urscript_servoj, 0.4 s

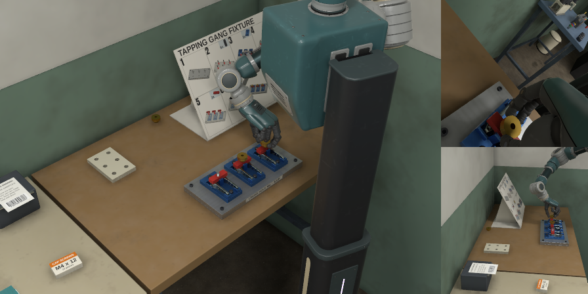R joints 67 12 -112 86 93 -93 -141, 340 -26 82, -3 -3 -100, -77 -64 4, 22, tips 16 30 124, 24 68 125, 6 67 125, -10 40 61, -21 40 55. Torso joints 862. Base. Camera -883 628 1159, 72 -30 -62, -39 -92 0
servoj([1.1688, 0.2163, -1.9589, 1.5091, 1.6184, -1.6302, -2.4640])
rq_move(197)
set_thumb([0.016, 0.030, 0.124])
set_index([0.024, 0.068, 0.125])
set_middle([0.006, 0.067, 0.125])
set_ring([-0.010, 0.040, 0.061])
set_little([-0.021, 0.040, 0.055])
set_torso([0.862])
set_base([0.000, 0.000, 0.0000])

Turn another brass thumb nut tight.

servoj([1.0773, 0.4875, -1.7737, 1.5539, 1.8140, -1.3100, -1.9318])
rq_move(236)
set_thumb([0.017, 0.048, 0.118])
set_index([0.023, 0.058, 0.122])
set_middle([0.005, 0.057, 0.121])
set_ring([-0.010, 0.040, 0.058])
set_little([-0.021, 0.040, 0.053])
set_torso([0.861])
set_base([0.000, 0.000, -0.0001])
